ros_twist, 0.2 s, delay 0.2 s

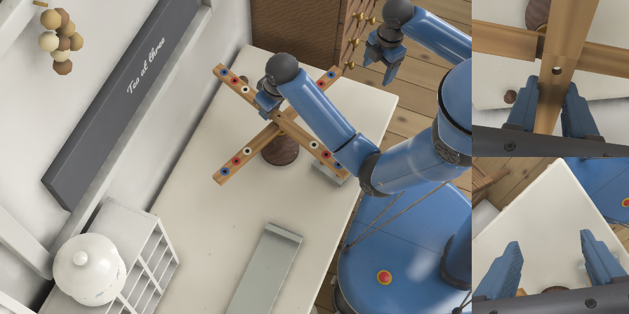R 306 -204 817, 5 9 -100, -87 50 0, 68. L 516 40 853, 18 -7 -98, 35 94 0, 29. Base. Camera 157 808 2239, 24 -39 -89, -90 -42 -6

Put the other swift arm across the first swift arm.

right_twist: {linear: {x: 0.000, y: 0.000, z: 0.000}, angular: {x: 0.00, y: 0.00, z: 0.00}}
right_gripper: {position: 0.068}
left_twist: {linear: {x: 0.001, y: -0.006, z: -0.017}, angular: {x: 0.00, y: 0.00, z: 0.00}}
left_gripper: {position: 0.019}
cmd_vel: {linear: {x: 0.000, y: 0.000}, angular: {z: 0.00}}
